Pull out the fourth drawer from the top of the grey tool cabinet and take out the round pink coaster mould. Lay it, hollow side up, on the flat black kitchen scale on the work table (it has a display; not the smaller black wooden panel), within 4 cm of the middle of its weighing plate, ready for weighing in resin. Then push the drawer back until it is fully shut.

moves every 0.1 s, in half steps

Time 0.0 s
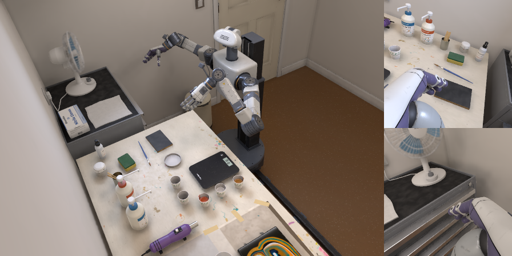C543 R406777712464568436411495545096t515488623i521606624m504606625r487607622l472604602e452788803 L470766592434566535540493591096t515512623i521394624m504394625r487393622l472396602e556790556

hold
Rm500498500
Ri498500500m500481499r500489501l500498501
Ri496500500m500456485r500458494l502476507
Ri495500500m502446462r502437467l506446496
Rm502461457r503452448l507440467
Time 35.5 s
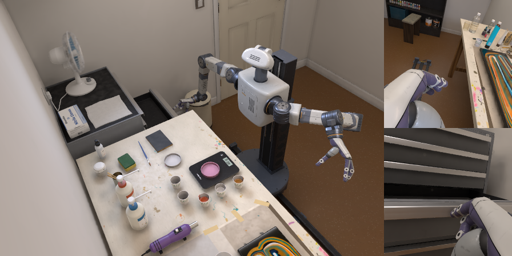C543 R438896720450564442417446511071t515488623i515604624m506544574r490540566l479539560e498802747 L622765455447566447425493566096t515512623i521394624m504394625r487393622l472396602e677782544

R399500439
R400500441i501503499e473520476
R402500442e468524470
R402498442
R402500442
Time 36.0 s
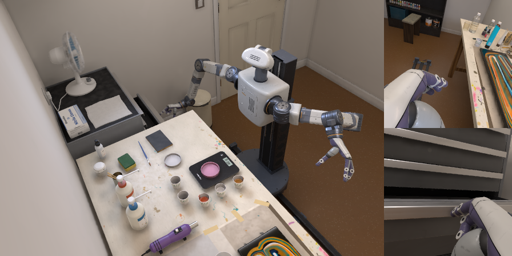C543 R414896706450564441417446511072t515488623i515605624m506544574r490540566l479539560e491808741 L622765455447566447425493566096t515512623i521394624m504394625r487393622l472396602e677782544

R402500442i502504499
R402500442
R403500444
R407498445
R420498452e465526442
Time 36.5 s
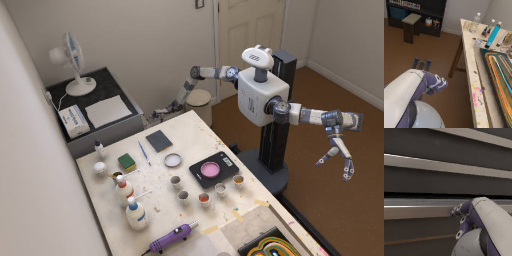C543 R392896694451564441417446511072t515488623i515605624m506544574r490540566l479539560e483817729 L622765455447566447425493566096t515512623i521394624m504394625r487393622l472396602e677782544

R438498463
R456500475
R473502484
R480500488i500503499
R480500488
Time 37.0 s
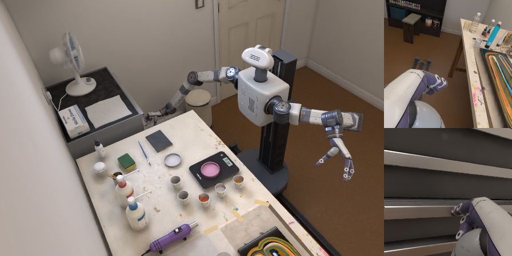C543 R380896686450564442417446511073t515488623i516607623m506544574r490540566l479539560e478821720 L622765455447566447425493566096t515512623i521394624m504394625r487393622l472396602e677782544

R480500488
R485500490i500501499
R490500496i499498501
hold
Ri499501500
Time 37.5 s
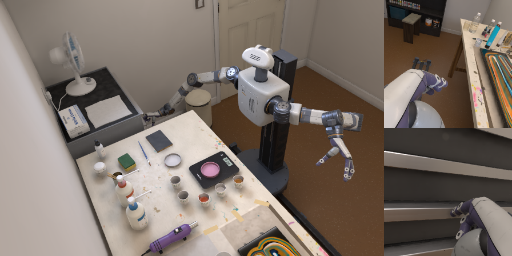C543 R377895685449564442417445512072t515488623i516605624m506544574r490540566l479539560e477823718 L623765455447566447425493566096t515512623i521394624m504394625r487393622l472396602e677782544

hold
hold
R514500506i500503499
R534494517
R559484535
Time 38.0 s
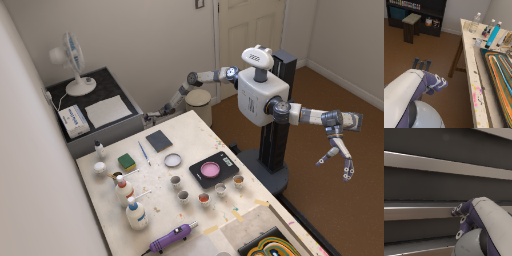C543 R379895686450564442417445512073t515488623i515607623m506544574r490540566l479539560e478821721 L622766455447566447425493566096t515512623i521394624m504394625r487393622l472396602e677782544

R576476543i500499500
R580474548e539444571
R576476543e536448560
R563482536e529458544
R546488527
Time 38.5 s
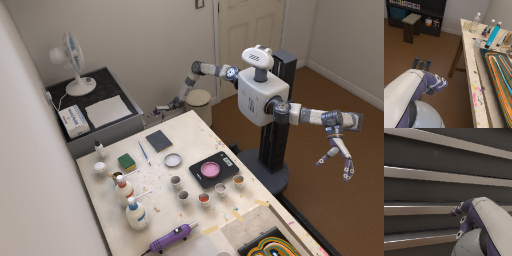C543 R396890695450564442417446511072t515488623i515605623m506544574r490540566l479539560e487809737 L622765455447566447425493566096t515512623i521394624m504394625r487393622l472396602e677782544

R525494514
hold
hold
hold
hold
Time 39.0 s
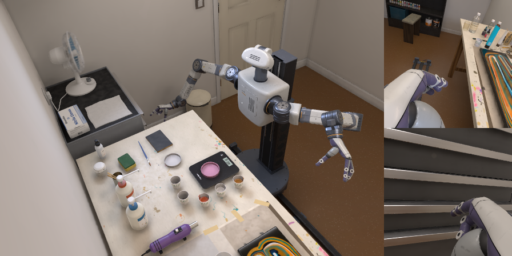C543 R400889698450564442417446511072t515488623i515605623m506544574r490540566l479539560e489807739 L622765455447566447425493566096t515512623i521394624m504394625r487393622l472396602e677781544

hold
hold
hold
hold
hold
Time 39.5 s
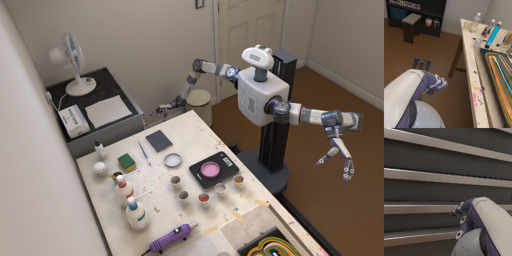C543 R400889698450564442417446511072t515488623i515605623m506544574r490540566l479539560e489807739 L622765455447566447425493566096t515512623i521394624m504394625r487393622l472396602e677781544

hold
hold
hold
hold
hold
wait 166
done
